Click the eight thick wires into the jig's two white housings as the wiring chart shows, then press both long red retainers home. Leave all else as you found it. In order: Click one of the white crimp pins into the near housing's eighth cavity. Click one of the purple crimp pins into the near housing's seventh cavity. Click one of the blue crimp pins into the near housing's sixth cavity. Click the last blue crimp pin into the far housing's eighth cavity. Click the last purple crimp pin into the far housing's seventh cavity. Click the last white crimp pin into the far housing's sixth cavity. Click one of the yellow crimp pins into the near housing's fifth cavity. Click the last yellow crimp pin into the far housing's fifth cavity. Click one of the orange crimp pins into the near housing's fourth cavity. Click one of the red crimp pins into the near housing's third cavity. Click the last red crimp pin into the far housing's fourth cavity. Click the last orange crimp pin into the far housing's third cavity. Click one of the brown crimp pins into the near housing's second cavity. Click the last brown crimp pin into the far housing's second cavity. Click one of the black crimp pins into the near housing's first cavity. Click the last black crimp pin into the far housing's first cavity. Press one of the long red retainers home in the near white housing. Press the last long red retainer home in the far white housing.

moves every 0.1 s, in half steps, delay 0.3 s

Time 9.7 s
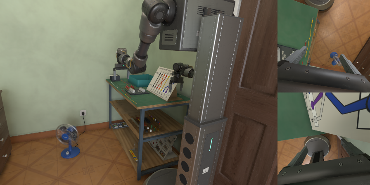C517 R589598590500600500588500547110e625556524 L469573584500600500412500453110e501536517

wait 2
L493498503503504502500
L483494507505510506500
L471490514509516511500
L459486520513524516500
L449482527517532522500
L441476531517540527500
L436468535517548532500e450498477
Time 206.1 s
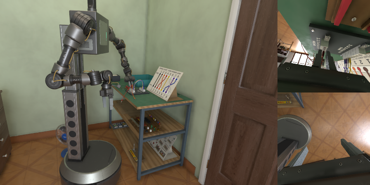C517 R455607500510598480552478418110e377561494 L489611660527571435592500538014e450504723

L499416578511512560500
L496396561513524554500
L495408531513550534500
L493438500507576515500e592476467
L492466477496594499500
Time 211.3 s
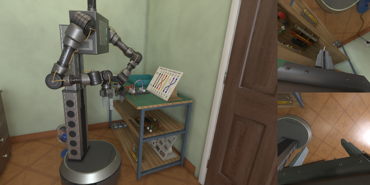C517 R455607500510598480552478418110e377561494 L467634622508590542415484550005e498532623

L522394503439466503500e530390713
L527412504439466506500
L529424504440466504500
L534428507440464509500
L538428512437460512500
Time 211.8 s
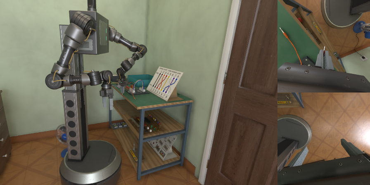C517 R455607500510598480552478418110e377561494 L470611623503600505405501533005e507509663

L546428515437456516500
L553432525453436521500
L559442537474414530500
L564454545487400540500
L560462550489400543500
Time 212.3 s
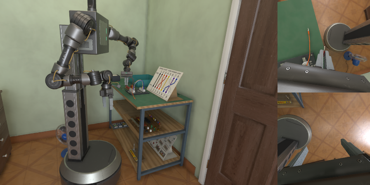C517 R455607500510598480552478418110e377561494 L479593626500590457400498497005e478495711

L556464552487402542500
L555466557484400543500
L553468557483402544500e455474525
L551472559480402545500e459478520
L547480558478404545500e460482518
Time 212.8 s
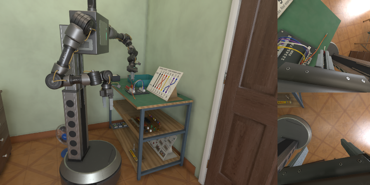C517 R455607500510598480552478418110e377561494 L494582638510586449442464427005e463487721

L541494563476404547500
L536508570474406547500
L532518572471406548500
L531522571469406547500
L527526569468408548500
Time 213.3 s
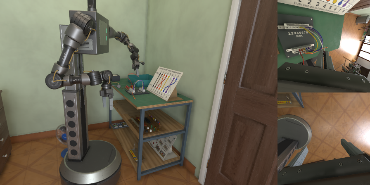C517 R455607500510598480552478418110e377561494 L506577653520582447531443424005e453484725

L523532558465410549500
L518542544462410549500
L511556523461412548500
L505566506462416547500e521536488
L504570491467428540500e529542484
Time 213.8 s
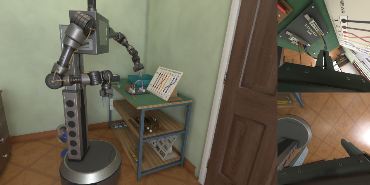C517 R455607500510598480552478418110e377561494 L513584669530577444591459492005e449487726

L507566480472446532500
L507556480484470518500
L506542487493488507500
L503524495
hold
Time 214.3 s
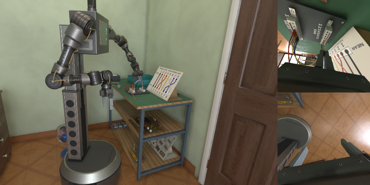C517 R455607500510598480552478418110e377561494 L515600669538573443584499554005e456497722

hold
L498500499
hold
L501502498
L500506500
L500510500503500500500
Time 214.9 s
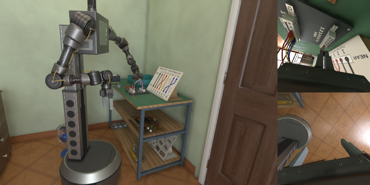C517 R455607500510598480552478418110e377561494 L515605668539573443583500556005e457500721

L500512500
L500512500
L500512500
L500510500
L501508498
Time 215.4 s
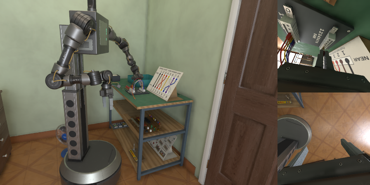C517 R455607500510598480552478418110e377561494 L515607668539573444583500556005e458501720

L501506498
hold
hold
hold
L498500499
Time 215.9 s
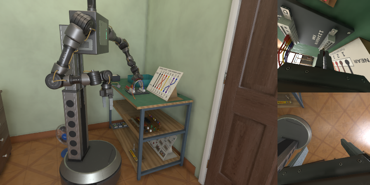C517 R455607500510598480552478418110e377561494 L515608668539573444582499557005e458502720

L497494500
L501494498494500498500
L504498498489500492500
L501504498490500493500
L500504500
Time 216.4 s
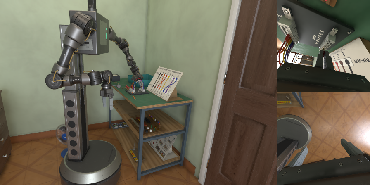C517 R455607500510598480552478418110e377561494 L516608668539572443582500557005e458502720

L501506498
L501506498
L501504498
hold
hold
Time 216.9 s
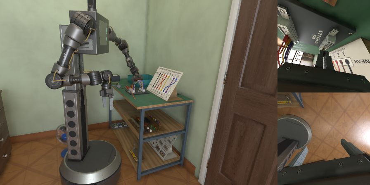C517 R455607500510598480552478418110e377561494 L516609668541569440582500557005e458505719

L500504500
L500508500
L500512500
L499514502
L499516502
L498518503
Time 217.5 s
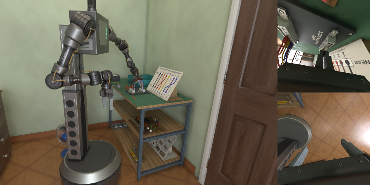C517 R455607500510598480552478418110e377561494 L516610668542568440582499557005e458506719

L497522505
L497524505
hold
L498516503
hold
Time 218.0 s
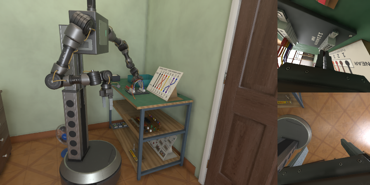C517 R455607500510598480552478418110e377561494 L515611668542567439582499557005e458507718

hold
L499506502
L500502500502500501510
L500502500500500500509
hold
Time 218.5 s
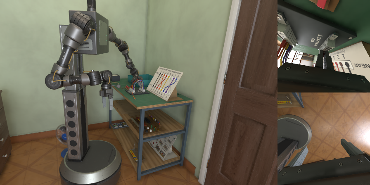C517 R455607500510598480552478418110e377561494 L516612668542567439582499557005e458508718

L498498499
L497494500
L490478515
L479454529
L477418533504504498500e459426537
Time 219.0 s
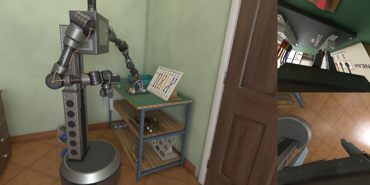C517 R455607500510598480552478418110e377561494 L515612668542567439582499557014e458507718

L481388520507510493500
L488372496518526481500
L494372474532546469500
L499370457543564460500
L502372450547574455503
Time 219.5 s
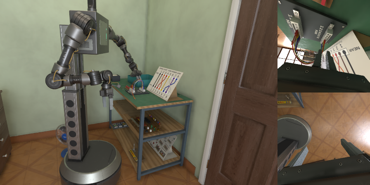C517 R455607500510598480552478418110e377561494 L511591673542569441586491550014e446490727

L500376441548580453500
L497386432548582453500
L491410413548586453500
L483442392547588455500
L479472374543588457500e611498471
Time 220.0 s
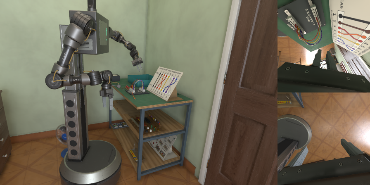C517 R455607500510598480552478418110e377561494 L510559660535577446584449482017e439480729

L475496369541588460500e638502454
L474526381539590462503e647510438
L475556397538594461500e638528424
L481588423536594464500
L485612442533594464500
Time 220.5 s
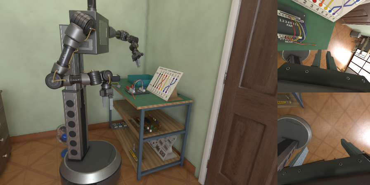C517 R455607500510598480552478418110e377561494 L504554631526585453521448417017e467480720

L486624458530592468500
L486628461529592469500
L485626462525590471500e538578436
L485626462523588475500
L488614469518574478500
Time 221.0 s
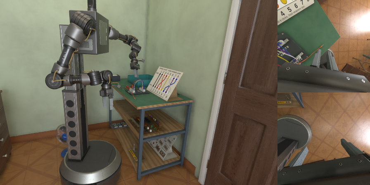C517 R455607500510598480552478418110e377561494 L500581616517591461439479424020e487498702

L493596475513554485500
L495572487507530490500
L499552492
L501528498
L501510498500500500500
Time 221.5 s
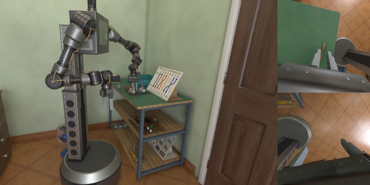C517 R455607500510598480552478418110e377561494 L498607608511594467405500468020e492514688

L500500500
hold
hold
L499522494477498494504
L501544491458498487500
L502550497462498485500
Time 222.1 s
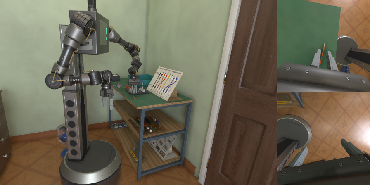C517 R455607500510598480552478418110e377561494 L498611608511594467405500469020e491516688

L506534495478500489500
L505524489
L505518489497500498476
L502510494
hold
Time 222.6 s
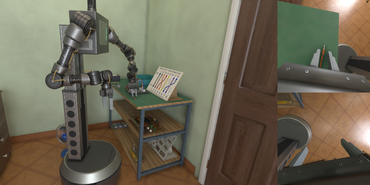C517 R455607501510598480552478418110e377561494 L498620606518583447405500468024e479525694

hold
hold
L501500498
hold
hold
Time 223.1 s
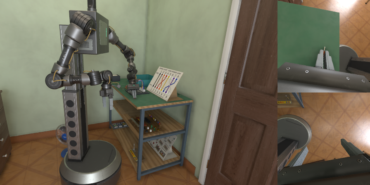C517 R455607500510598480552478418110e377561494 L498621605518582446405500468005e479527693

hold
L513474506501488508500
L526444516500474520500e521456515
L531414532498448533500
L526402550495426545500
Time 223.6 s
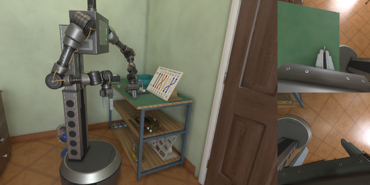C517 R455607500510598480552478418110e377561494 L499621605518582446405500468005e479526693

L518396564492412549500
L513398575491406550500
L509406587491402550500e470422560
L510414600491398547500e460420560
L512430614490396545500e444424561
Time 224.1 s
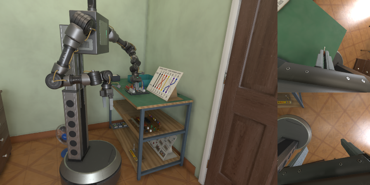C517 R455607500510598480552478418110e377561494 L505599616518586453441471424005e479509705

L516442626487394542500
L517456635484394540500
L514470635481394538500
L512488631474392536500
L512508621468394534500
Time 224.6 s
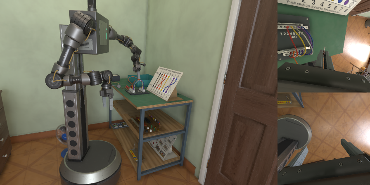C517 R455607500510598480552478418110e377561494 L508580643522590462535457417005e463491720

L513526610462396532500
L511542591456402530500
L508562555449406530500
L504580515445412529500
L504588473445430525500e526554484
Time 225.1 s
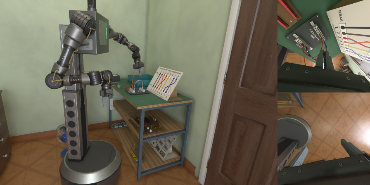C517 R455607500510598480552478418110e377561494 L512581674528588461594466492005e446486727

L506584450452452515500
L506566453471476506500
L503546475489492502500
L503524490
hold
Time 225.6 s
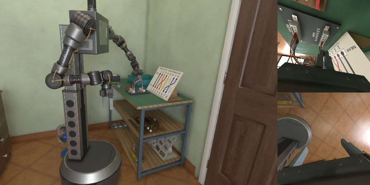C517 R455607500510598480552478418110e377561494 L513600673538574445583498556005e450499724

hold
hold
hold
L500504500
L501510498
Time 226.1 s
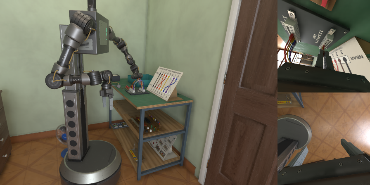C517 R455607500510598480552478418110e377561494 L514605671539573444582500557005e452501723

L501514498
L501512498
L500510500
L500510500
L500510500
